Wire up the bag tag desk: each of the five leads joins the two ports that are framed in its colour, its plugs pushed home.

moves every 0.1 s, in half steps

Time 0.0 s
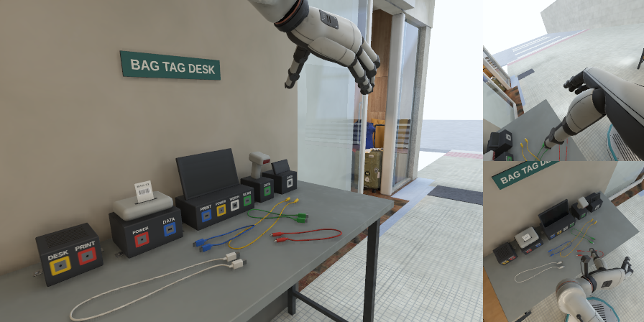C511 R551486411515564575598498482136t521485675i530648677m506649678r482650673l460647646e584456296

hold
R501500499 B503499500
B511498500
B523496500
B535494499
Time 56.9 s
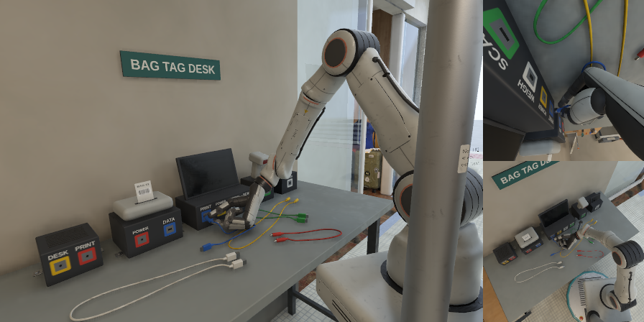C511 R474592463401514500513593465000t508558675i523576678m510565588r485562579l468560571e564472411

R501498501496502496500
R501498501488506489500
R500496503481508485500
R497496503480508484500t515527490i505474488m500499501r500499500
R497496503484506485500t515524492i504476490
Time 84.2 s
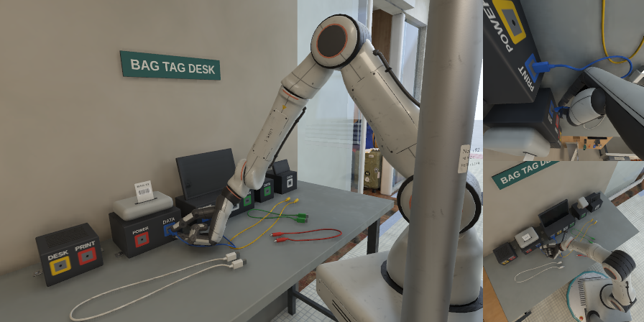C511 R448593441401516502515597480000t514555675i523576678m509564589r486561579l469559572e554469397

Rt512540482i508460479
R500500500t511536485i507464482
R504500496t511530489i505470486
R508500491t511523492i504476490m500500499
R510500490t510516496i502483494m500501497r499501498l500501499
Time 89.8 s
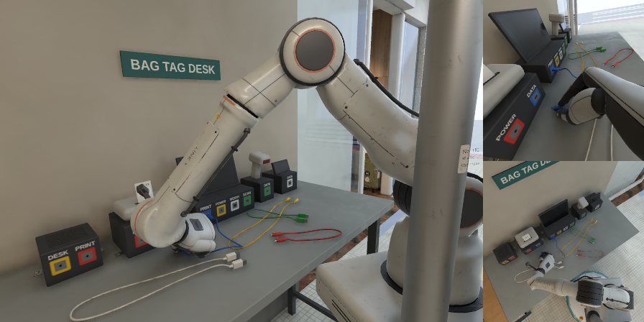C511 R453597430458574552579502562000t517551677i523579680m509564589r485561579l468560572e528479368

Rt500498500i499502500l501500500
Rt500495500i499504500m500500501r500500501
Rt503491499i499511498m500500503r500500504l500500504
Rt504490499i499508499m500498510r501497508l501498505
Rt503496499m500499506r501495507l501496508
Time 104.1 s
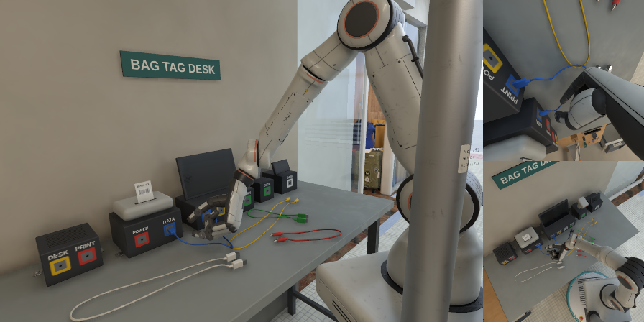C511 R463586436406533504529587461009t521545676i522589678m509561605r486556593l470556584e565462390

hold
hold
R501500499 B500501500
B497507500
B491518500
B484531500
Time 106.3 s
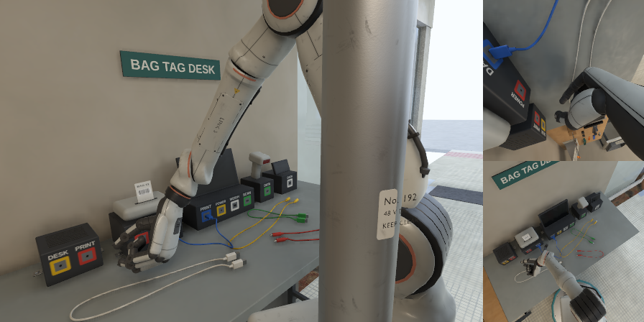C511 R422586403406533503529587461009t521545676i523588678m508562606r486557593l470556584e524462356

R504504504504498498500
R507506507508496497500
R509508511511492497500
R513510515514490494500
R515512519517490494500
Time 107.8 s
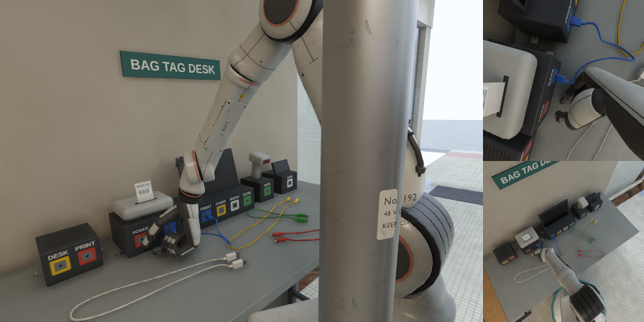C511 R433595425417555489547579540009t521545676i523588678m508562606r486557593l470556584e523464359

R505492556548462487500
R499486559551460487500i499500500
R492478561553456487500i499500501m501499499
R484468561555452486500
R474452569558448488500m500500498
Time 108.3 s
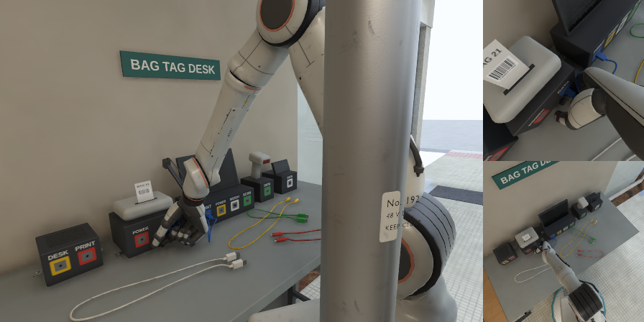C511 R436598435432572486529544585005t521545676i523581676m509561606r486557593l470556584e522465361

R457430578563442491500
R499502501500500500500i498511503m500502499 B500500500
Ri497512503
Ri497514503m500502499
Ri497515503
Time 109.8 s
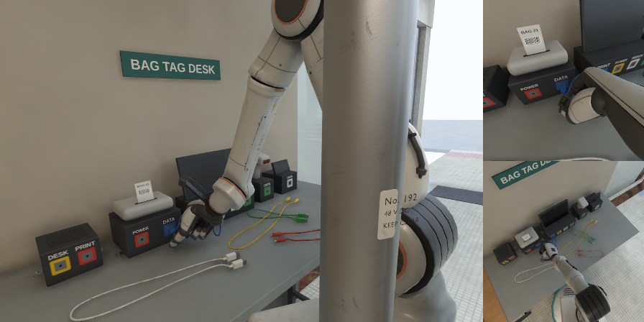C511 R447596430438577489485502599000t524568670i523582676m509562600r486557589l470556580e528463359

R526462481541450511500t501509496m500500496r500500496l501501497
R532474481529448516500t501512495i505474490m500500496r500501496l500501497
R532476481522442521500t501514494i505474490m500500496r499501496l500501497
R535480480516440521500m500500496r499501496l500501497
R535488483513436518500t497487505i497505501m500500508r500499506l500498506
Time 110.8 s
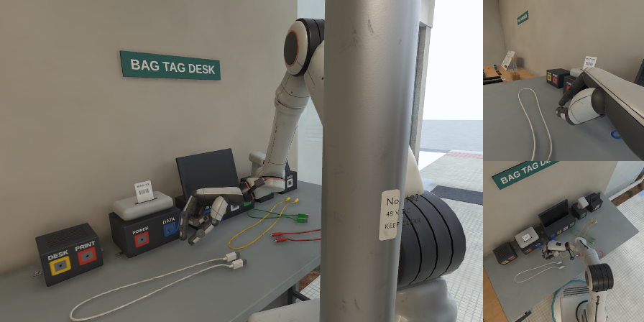C511 R461586420453574452412460523000t522555676i523581678m509562605r486557593l470555585e536473384

R511490491523436499500t500498501i500501501m500500501r500500501l500500501
R508490491524438498500i499501501m500500501
R505490491524438495500t499494501l500500501
R504488490524436492500
R504488487521436489500
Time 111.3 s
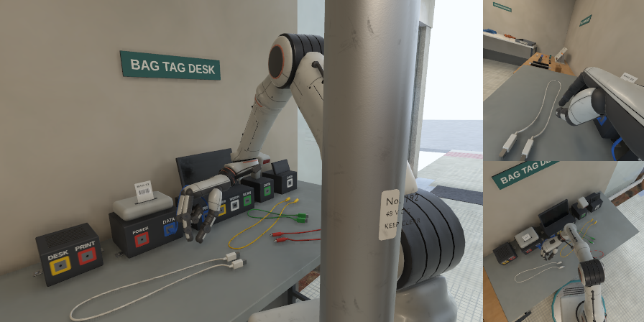C511 R465584417483585451413464467000t521553676i523580678m509562605r486557594l470556585e529479388

R502488486522436488500r499500500
R502490486521438487500
R502490483521436484500
R499484483522434482500
R494478480525430482500
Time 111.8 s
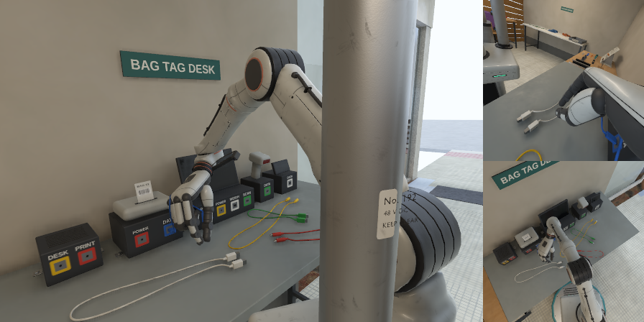C511 R470584415520590463441481422000t521553676i523580678m509562605r486557594l470556585e517484388

R489474476529426484500l500499500
R484470471533420485500r500499500
R478468465535414483500
R469464457535406483500
R497498494500506503500t500499500l499500500 B500500500
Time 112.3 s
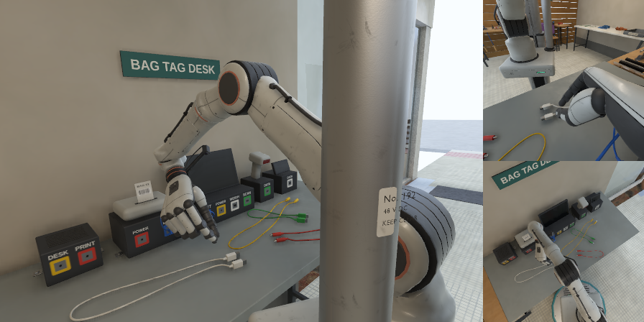C511 R474582412554583488486495401000t521553676i523580678m509562605r486556594l470555585e503490385

Rr500501500
hold
hold
hold
hold
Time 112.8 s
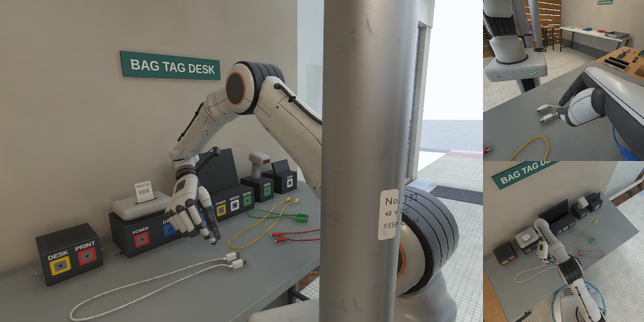C511 R478584416549584477469492405000t521552676i523580678m509562605r486557594l470555585e507490389

hold
R500500497
hold
R501496499t500501500
R501490499
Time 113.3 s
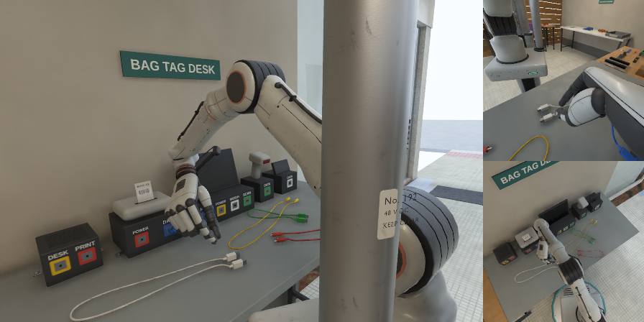C511 R478584416549584477469492405000t521552676i523580678m509562605r486557594l470555585e507490388

R501488499
R501488499
R501488499
R501488499
R501488499
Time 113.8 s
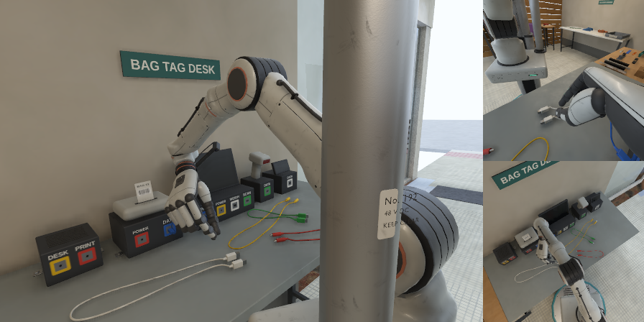C511 R478580416549584477469492405000t521553676i523580678m509562605r486557594l470555585e508488387

R501488499
R503490500
R501490499
R501488499
R501490499
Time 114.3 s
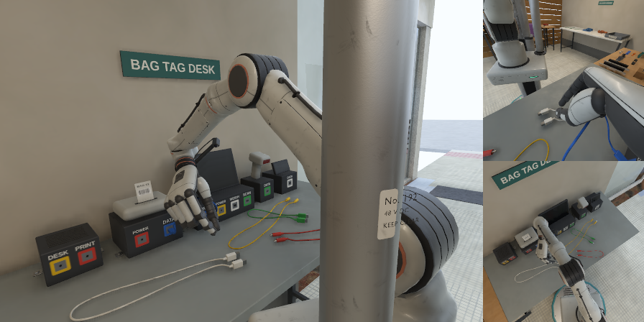C511 R478577416549584477469492405000t521553676i523580678m509562605r486557594l470555585e508487387

hold
hold
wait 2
Rt500496501i500506501m500500502
Rt500479504i499524504m499502521r500498511l500500502
Rt500455504i502537504m497525553r499503540l502496524
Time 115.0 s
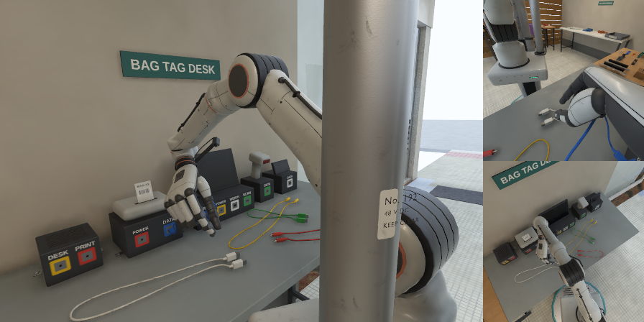C511 R478577416549584477469492405007t521547678i522589680m509561612r486556596l470555585e508487386

Rt501446500i504552499m496568566r494549574l498520559
Rt501455495i506538497m498580546r494590564l491569564
R500498500t500473495i506529495m500561517r496585533l487586536
Rm501524501r502547503l491565502
Rm500509500r502515498l499528492
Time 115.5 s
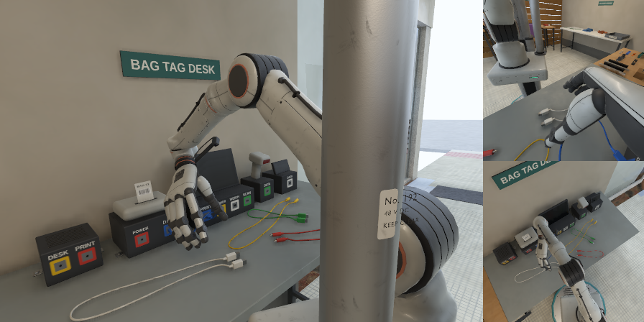C511 R478577416549584477469492405136t521485676i530647678m506646678r482647673l459638650e508487387

Rm500503500l501512494
Rl501506497
hold
hold
Rl500502499
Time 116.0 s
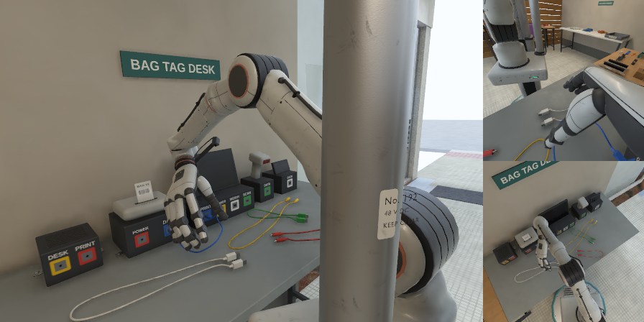C511 R478577416549584477469492405136t521485675i530647677m506649678r482650673l460646646e508487387

hold
hold
hold
Ri499502499m500497500
Ri497502499m500468496r500481501l501495503
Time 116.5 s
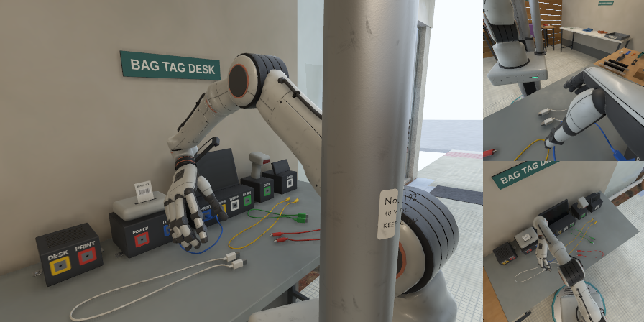C511 R478577416549584477469492405136t521484675i529646678m506646678r482650673l460647646e508487387

Ri494502499m501429471r501443491l503465509
Ri493503498m502426444r503413452l509421491
Rm503452441r503433428l510416450
Rm502483463r502468440l506449435
Rm501496487r501495473
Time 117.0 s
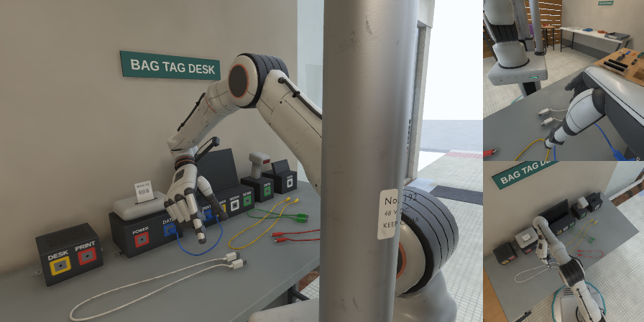C511 R478577416549584477469492405098t521485675i522643678m508563615r485557606l470553605e508487387

Rm500498491l499502481
Rr501500497l500502494
Rr501500497l501501496
Rr500500497
Rr500500497
Rr500500497
hold
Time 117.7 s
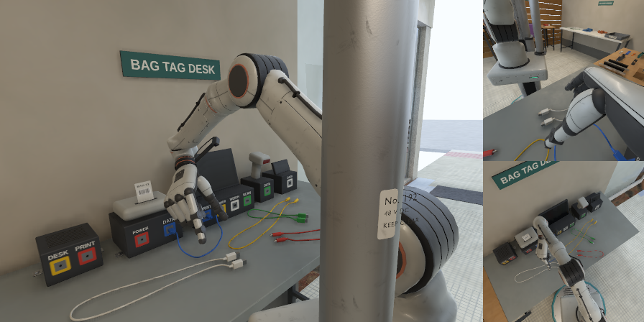C511 R478577416549584477469492405096t521485675i522643678m508561606r486556596l470555585e508487387

Rr500501498
hold
Rt500505501i499500500
Rt500511501i499495500
R501498499t500515501i500490500
Rt500513500i500489500
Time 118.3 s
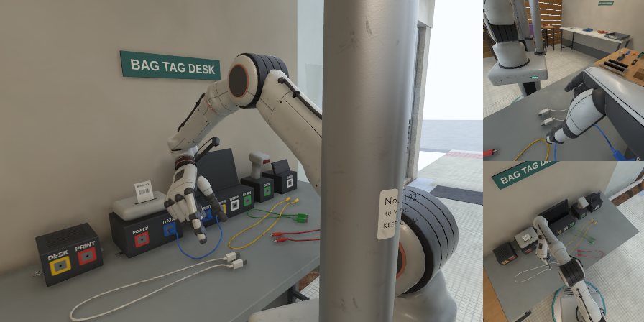C511 R478577416549584477469492405082t521496677i521637678m508561606r486557594l470555585e508487386

R501498499t500512500i500490500
Rt500512500i500489500
R501498499t500513500i500490500
R503496500501500501500t500512500i500490500
R503494500t500510500i500489500
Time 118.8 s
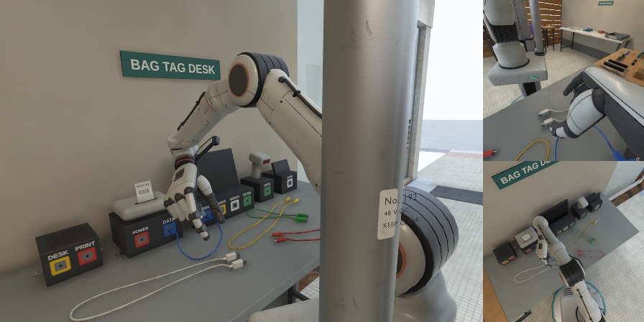C511 R478576416549584478469493405054t521515677i521620678m508561606r486557594l470555585e508487386

R501492499t500510500i500489500
R501490499501500501500t500509500i500489500
R501488499t500509500i500488500
R501488499501500501500t500509500i500487500
R500486497503498503500t500509500i500486500m500501500
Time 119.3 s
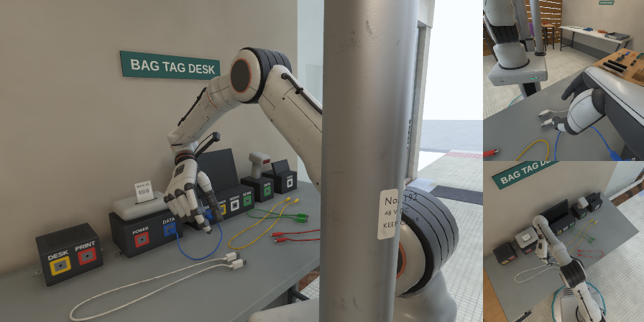C511 R478573416548585479469493405031t521529677i521602679m508561606r486557594l470555585e509485385

R501482496504496501500t500510500i500486500
R498484493506492500500t500510500i501486500
R497490492507488498500t500511500i501487500
R495496490506486497500t500511500i501492500
R493500490504484496500t500511500i500496499
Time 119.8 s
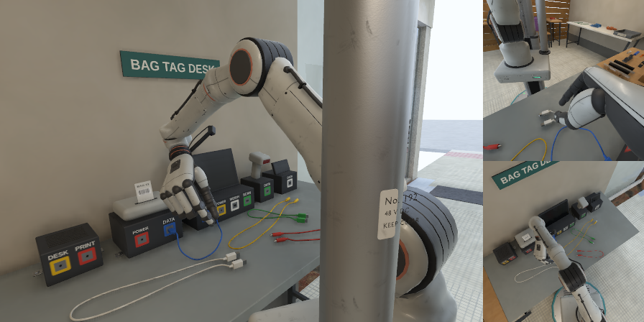C511 R477570415549586487478498403005t521545677i523582679m509562606r486557594l470555585e509482381

R493504490504484496500t500504499i501493498m500500499r500500499l500500499
R495506490504484496500t500501500i500499500m501500500r499500500
R495504490504484496500t500501500i500499500m500499500
R494504489504484496500t501510497i501493497m500500498r500501498l500501498
R495504490504484496500t500503500i500502500m499500500r500501500l500500501
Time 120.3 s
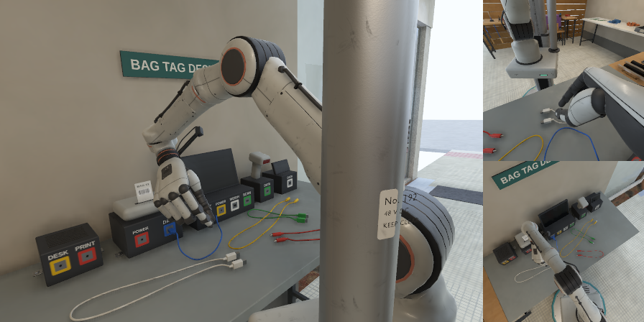C511 R475571413554584498493503400000t522553676i523576677m509562605r486557593l470555584e505482377

R495506490503484497500m500500501l500500501
R495506490501484496500r500500501
R494504489503484494500
R495504490504484496500l501500500
R495504490504484496500
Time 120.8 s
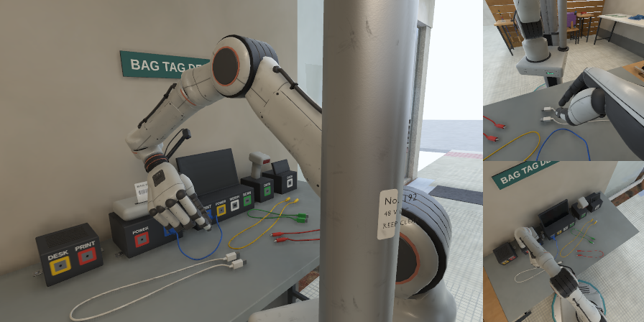C511 R474572411557582509508505401000t521553677i523580678m509562606r486557594l469555585e501482374

R495504490503486494500
R493506490503486494500
R495506490503484494500
R495504490501484496500
R497504492501484496500
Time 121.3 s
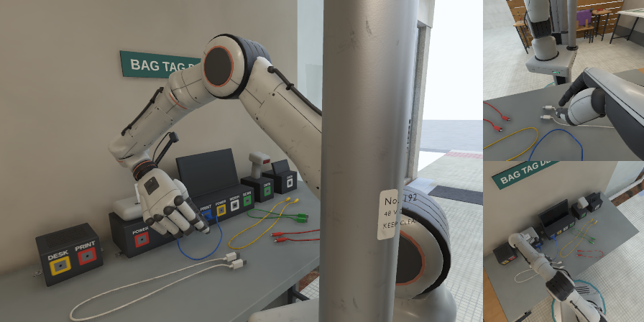C511 R472573409559578519522507403000t521553677i523580678m509562606r486557594l470555585e497483370

R495508490503484494500
R498512493503488494500
R500514494500490494500
R503514497498494496500
R504514498500498497500
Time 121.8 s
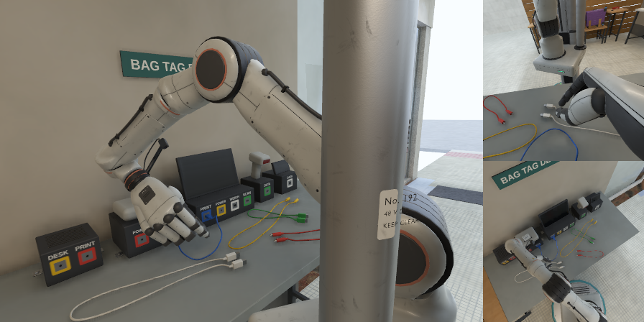C511 R471576408560575527534506406000t521553677i523580678m509562606r486557594l470555585e494485368

R506510503
R504508501499500499500
R503506500
R503506500
R503504500500502500500
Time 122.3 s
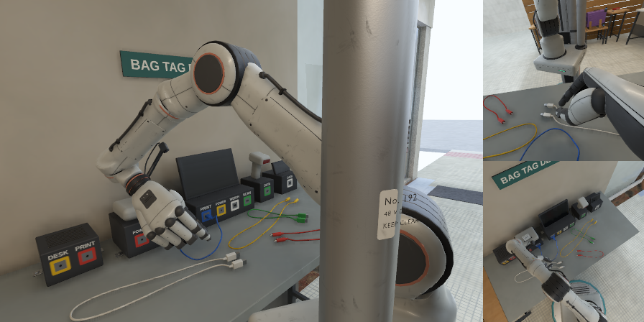C511 R472578408562574526534505406000t521553677i523580678m509562606r486557594l470555585e493486369

R503504500
hold
R503502500
hold
hold
R516512507t500498500i500502500
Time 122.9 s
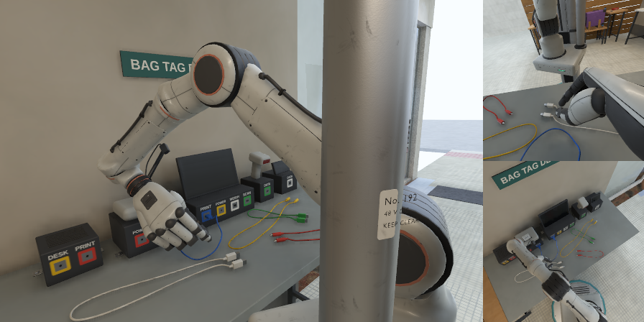C511 R473579408562574526533505406000t521553677i523580678m509562606r486557594l470555585e493486370

R532526513t500492500i499507500
R553544522499498499500t500491500i499509500
R563556526
R550556520500498500500
R529548510i499501500
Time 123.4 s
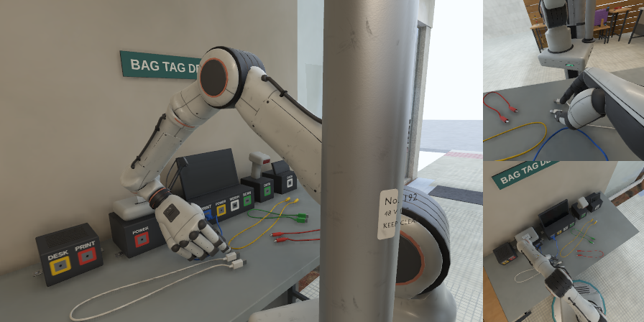C511 R485591414563574526534504406010t521544677i522588678m509562606r486557594l470555585e495487374

R513538504
R506528500
R501518499
R500512500
Ri500501500
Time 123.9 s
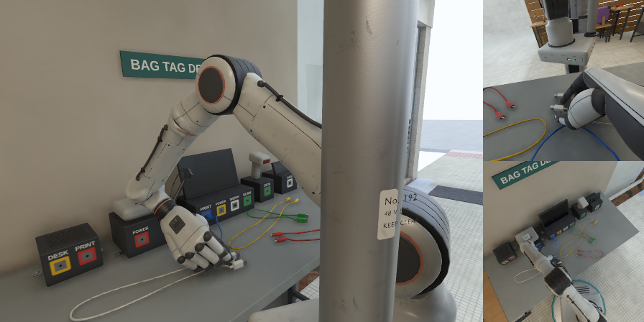C511 R486598414563574526534504406010t521544677i522588678m509562606r486557594l470555585e494490376

hold
hold
hold
hold
Rt500505500i500497500
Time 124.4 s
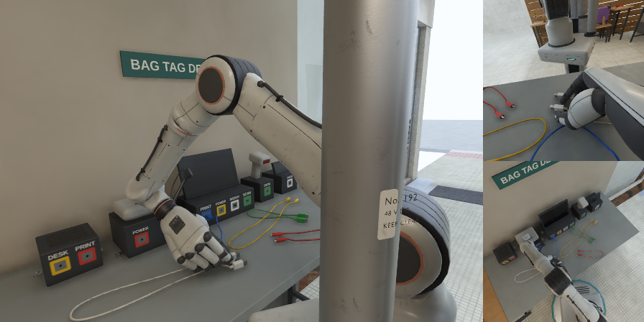C511 R486598414562574526534504406010t521544677i522588678m509562606r486557594l470555585e494490376

R501502499
Rt500505500i500496500
Rt500505500i500496500
Rt500504500i500496500
Rt500504500i500495500
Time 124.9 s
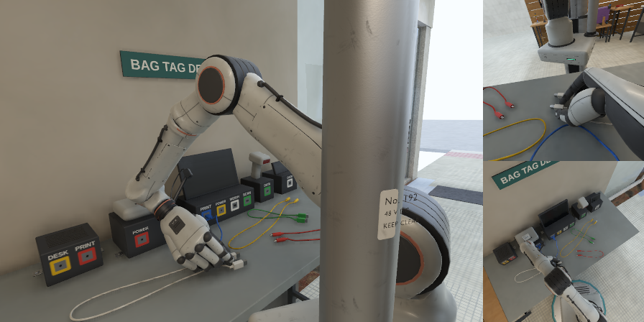C511 R486598414562574526534504406001t522551677i522584678m509562606r486557594l470555585e494490376

Rt499500500i500495500
Rt500509497i501491497m500500499r500500499l500500499
Rt503527489i505475489m500500496r500500496l500501497
Rt505543479i508461479m500499495l501500496
Rt504537483i506465483m500500495r500500496l501501496
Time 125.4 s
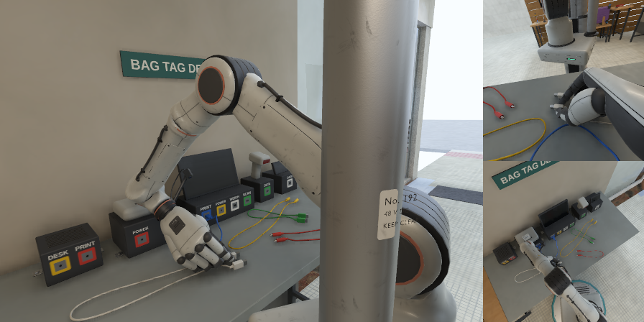C511 R486598414562574526534504406000t522554676i524581678m509562603r486557591l470556582e494490376

R501502501t503529488i504472487m500500495r500500496l501501496
Rt502521492i503478491m500500495r500500496
R501502499t502519493i502480492m500500496r500501496l501501497
R501502499t503524491i504475490m500500496r500501496l500501497
Rt504529488i505471487m500500496r500501496l500501497
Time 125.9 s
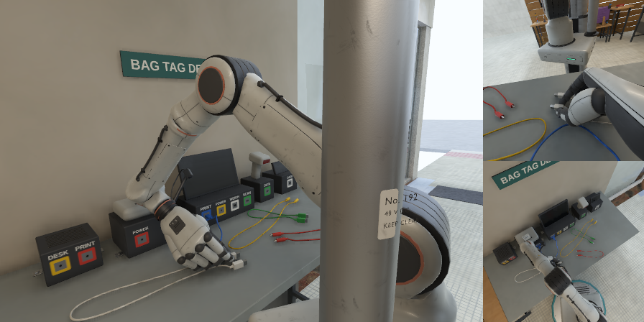C511 R486598414562574526534504406000t521554676i523582678m509562596r486558585l470558576e494490376

Rt504534485i506467484m500500496r500501496l500501497
Rt503527489i501472487m500500496r499501496l500501497
Rt503521492i496478491m500501496l500501497
Rt504526490i501473489r499502498
Rt505531487i503469486m500502498
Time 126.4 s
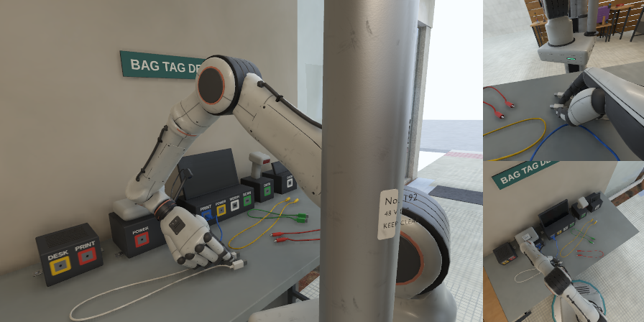C511 R486598414562574526534504406000t522554676i523582678m509563589r486559580l469559572e494490376

Rt506536484i507464483r500502499
Rt507540481i508460480m500501500
R500500500t507539482i508461481
R500496500t506536484i507464483
R503484500502500504500t505531487i506468486
R503466500503500506500t505525491i505475490m500501499r499502498l500501499
